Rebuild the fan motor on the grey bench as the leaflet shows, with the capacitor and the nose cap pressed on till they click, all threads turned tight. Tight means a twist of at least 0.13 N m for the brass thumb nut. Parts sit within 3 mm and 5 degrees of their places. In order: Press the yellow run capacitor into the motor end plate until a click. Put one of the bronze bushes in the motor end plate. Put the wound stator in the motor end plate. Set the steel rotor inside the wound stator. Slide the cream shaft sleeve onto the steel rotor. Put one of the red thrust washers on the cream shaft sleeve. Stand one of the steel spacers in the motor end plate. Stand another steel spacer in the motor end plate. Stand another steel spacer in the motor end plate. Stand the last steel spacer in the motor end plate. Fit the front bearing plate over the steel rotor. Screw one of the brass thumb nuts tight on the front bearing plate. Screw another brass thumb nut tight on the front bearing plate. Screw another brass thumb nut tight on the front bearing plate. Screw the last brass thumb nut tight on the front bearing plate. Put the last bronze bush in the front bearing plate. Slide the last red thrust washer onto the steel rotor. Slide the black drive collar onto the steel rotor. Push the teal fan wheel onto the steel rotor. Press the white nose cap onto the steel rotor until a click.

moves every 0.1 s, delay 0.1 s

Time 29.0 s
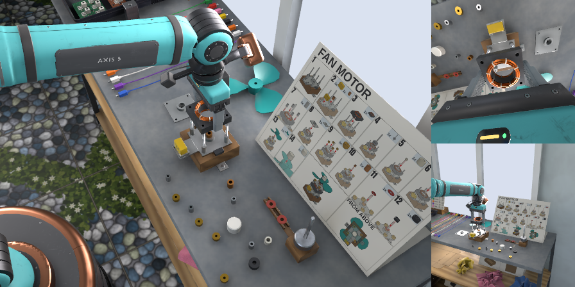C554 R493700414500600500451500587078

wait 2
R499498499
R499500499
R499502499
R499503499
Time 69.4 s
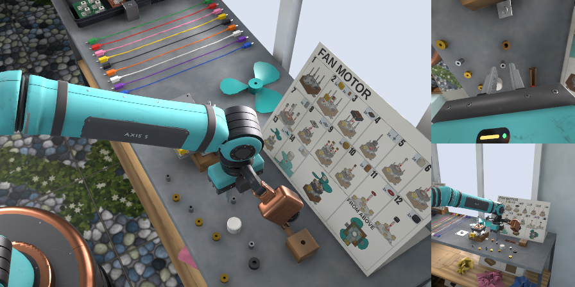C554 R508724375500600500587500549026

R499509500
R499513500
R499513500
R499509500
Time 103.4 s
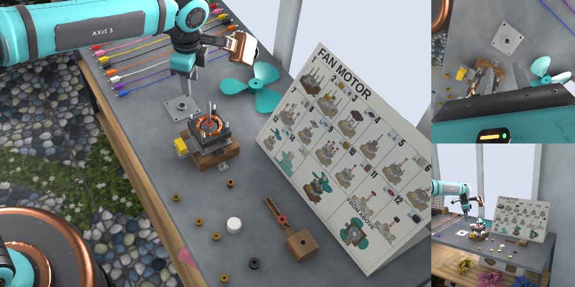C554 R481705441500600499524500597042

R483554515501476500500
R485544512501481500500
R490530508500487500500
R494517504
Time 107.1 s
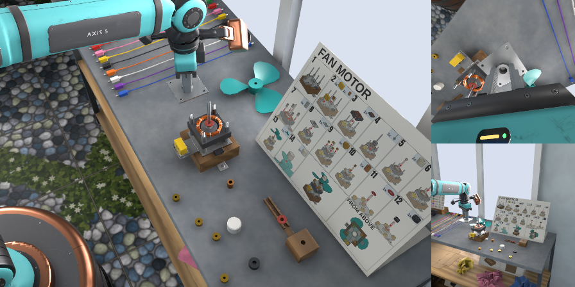C554 R481698437500600500492500600025

R516443469
R520462463500499500500
R523481458500499500500
R524501457500498500500
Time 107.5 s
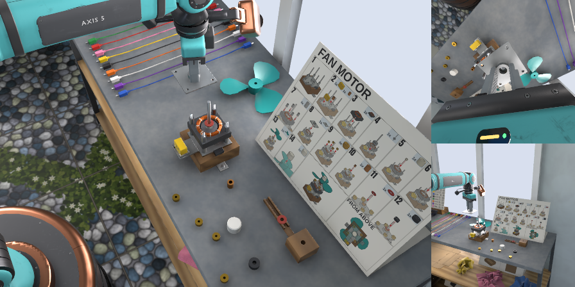C554 R486681427500600500490500600025

R521511461
R515512471
R509508482
R504503491
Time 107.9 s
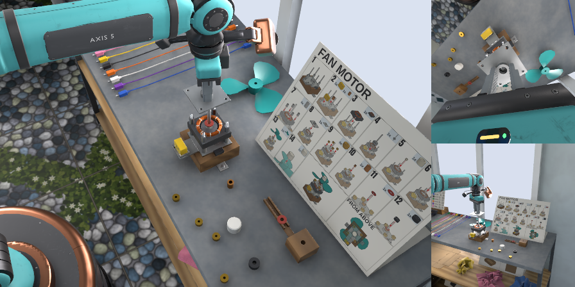C554 R493684415500600500489500599025

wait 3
R499499500
hold
hold
R499504499
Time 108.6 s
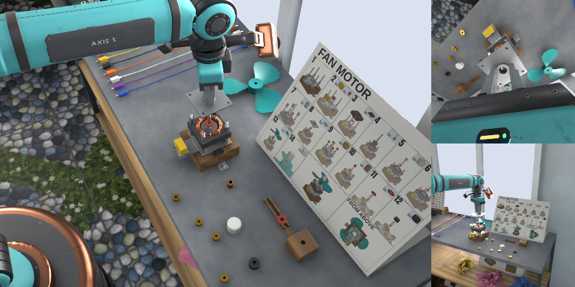C554 R494685414500600500489500599025

R499511499
R499522499
R499530500
R499535500
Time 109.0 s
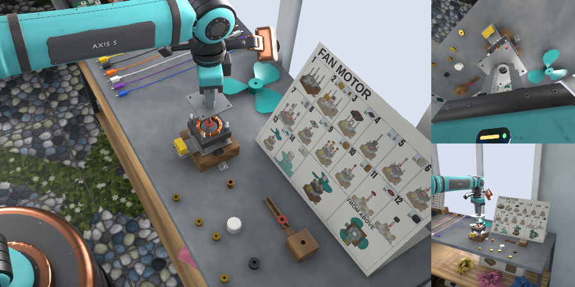C554 R494688414500600500489500599025

R499534500
R499526499
R499516499
R499508499
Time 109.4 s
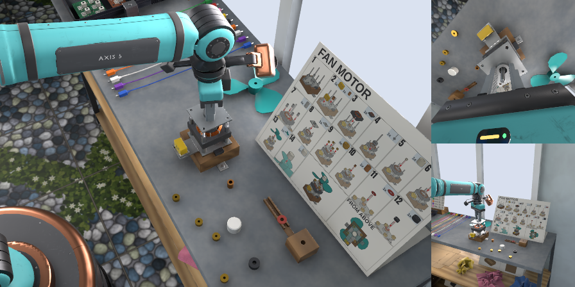C554 R494699414500600500489500599025

hold
hold
hold
hold
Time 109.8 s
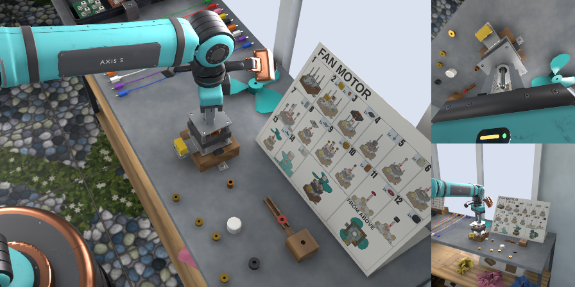C554 R494702414500600500489500599025

R499501499
R499503499
R499506499
R499506500
R499505500
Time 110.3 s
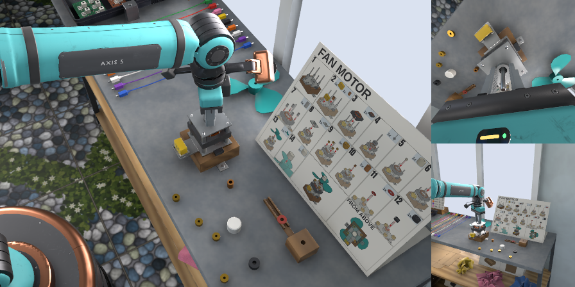C554 R494703414500600500489500599025

hold
R499500499
hold
hold
R499499499500500500510
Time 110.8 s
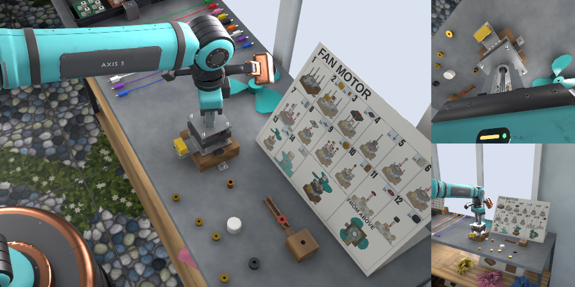C554 R494704414500600500489500599025

hold
hold
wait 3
R499496499
R499491499
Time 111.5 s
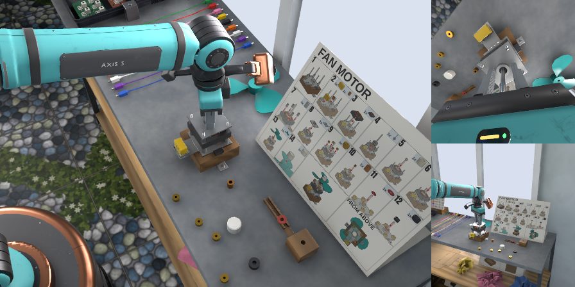C554 R494704414500600500489500599035

R499478498500499500500
R500464498
R500448496
R500438494500498500500
